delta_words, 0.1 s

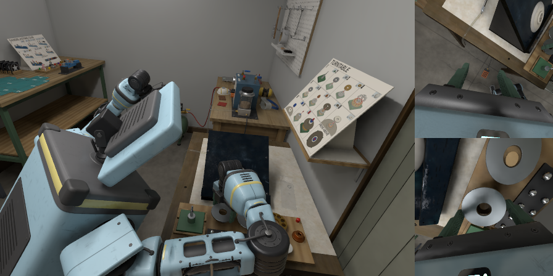R 121 703 618, 0 100 -1, 58 -1 -81, 93. L -177 476 942, 41 91 10, 25 -1 -97, 65. Base. Camera 756, 4 51 86, 100 -8 0

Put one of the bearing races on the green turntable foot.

R left 16 up 48 near 4 cw 3 close 8 L right 0 B500500500
